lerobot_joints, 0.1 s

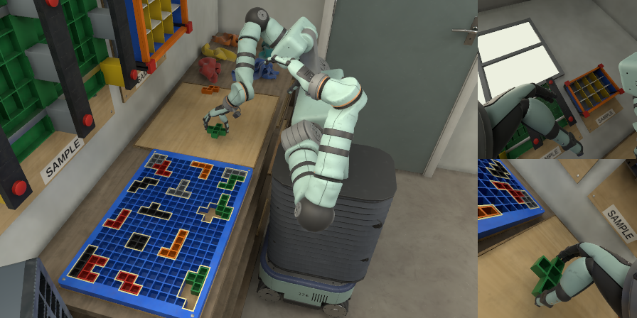R joints 146 35 -113 123 95 -73 143, 456 12 77, 0 1 -100, 100 0 0, 71, tips 13 -2 104, 17 82 105, 3 82 105. L joints 157 133 -37 130 156 -92 79, 197 264 475, 65 -48 -58, -63 7 -77, 81, tips 13 10 103, 18 -89 104, 3 -90 105. Torso joints 122. Base. Camera 91 1166 954, 17 -74 -65, -97 -24 2
{"right_j1.pos": 145.9, "right_j2.pos": 35.4, "right_j3.pos": -112.5, "right_j4.pos": 123.3, "right_j5.pos": 94.5, "right_j6.pos": -72.6, "right_j7.pos": 143.0, "right_grip.pos": 89, "right_thumb_x.pos": 12.7, "right_thumb_y.pos": -2.1, "right_thumb_z.pos": 104.4, "right_index_x.pos": 17.4, "right_index_y.pos": 81.6, "right_index_z.pos": 105.1, "right_middle_x.pos": 3.2, "right_middle_y.pos": 82.2, "right_middle_z.pos": 105.1, "left_j1.pos": 157.1, "left_j2.pos": 133.4, "left_j3.pos": -37.3, "left_j4.pos": 130.5, "left_j5.pos": 155.8, "left_j6.pos": -92.3, "left_j7.pos": 79.3, "left_grip.pos": 100, "left_thumb_x.pos": 12.7, "left_thumb_y.pos": 10.3, "left_thumb_z.pos": 103.3, "left_index_x.pos": 17.8, "left_index_y.pos": -89.0, "left_index_z.pos": 104.3, "left_middle_x.pos": 3.4, "left_middle_y.pos": -89.5, "left_middle_z.pos": 105.2, "t1.pos": 122.5, "forward.pos": 0.0, "left.pos": 0.0, "turn_left.pos": 0.0}

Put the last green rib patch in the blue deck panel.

{"right_j1.pos": 146.1, "right_j2.pos": 34.9, "right_j3.pos": -112.4, "right_j4.pos": 123.0, "right_j5.pos": 95.0, "right_j6.pos": -72.7, "right_j7.pos": 143.0, "right_grip.pos": 70, "right_thumb_x.pos": 13.0, "right_thumb_y.pos": 16.3, "right_thumb_z.pos": 105.2, "right_index_x.pos": 17.7, "right_index_y.pos": 69.2, "right_index_z.pos": 106.3, "right_middle_x.pos": 3.4, "right_middle_y.pos": 76.4, "right_middle_z.pos": 105.3, "left_j1.pos": 157.6, "left_j2.pos": 134.1, "left_j3.pos": -37.9, "left_j4.pos": 130.2, "left_j5.pos": 156.2, "left_j6.pos": -92.5, "left_j7.pos": 78.6, "left_grip.pos": 100, "left_thumb_x.pos": 12.7, "left_thumb_y.pos": 10.3, "left_thumb_z.pos": 103.3, "left_index_x.pos": 17.8, "left_index_y.pos": -89.0, "left_index_z.pos": 104.3, "left_middle_x.pos": 3.4, "left_middle_y.pos": -89.5, "left_middle_z.pos": 105.2, "t1.pos": 122.5, "forward.pos": -4.3, "left.pos": 18.8, "turn_left.pos": -0.1}
